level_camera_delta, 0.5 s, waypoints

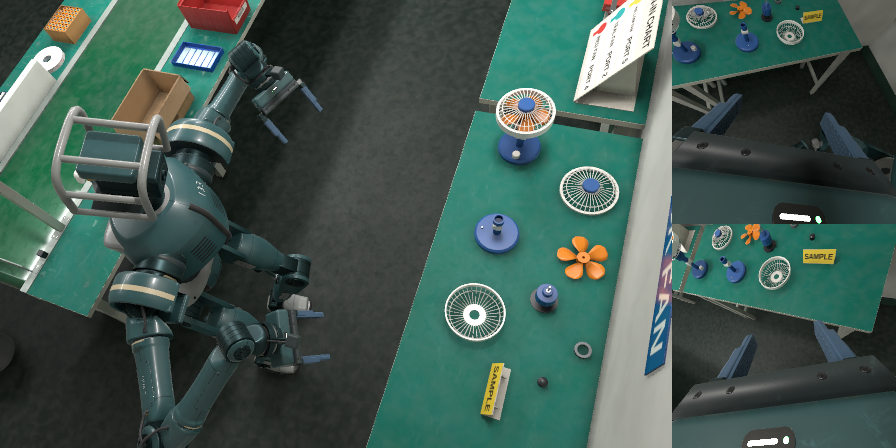R -264 1130 303, 63 75 21, 12 17 -98, 81. L -308 1070 836, 50 72 -49, -74 5 -67, 110. Base. Camera 1463, -18 88 44, 98 20 0

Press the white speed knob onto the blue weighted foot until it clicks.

R544557518481512520489 L576553522505459512500
